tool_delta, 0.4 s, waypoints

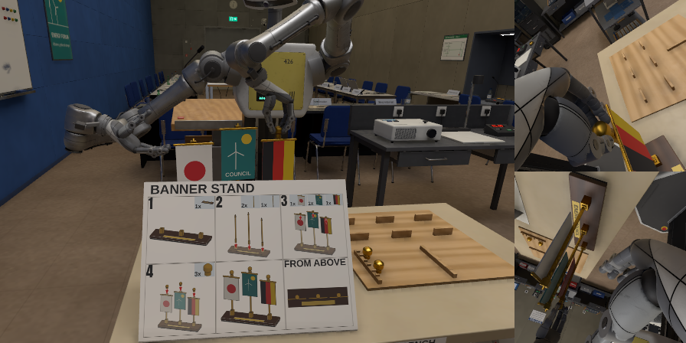R -299 216 1041, 94 -33 -8, 34 93 16, 104, tips 9 -10 133, 25 112 135, 7 113 135, -11 113 131. L 65 199 1033, -1 100 0, -95 0 -32, 16, tips 16 -36 133, 25 -66 134, 6 -69 135, -12 -65 131. Base. Camera 509, 1 31 95, 100 -2 0

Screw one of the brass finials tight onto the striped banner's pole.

R500500500 L498499500501500597485t500477491i498511496m500510496 B500500500
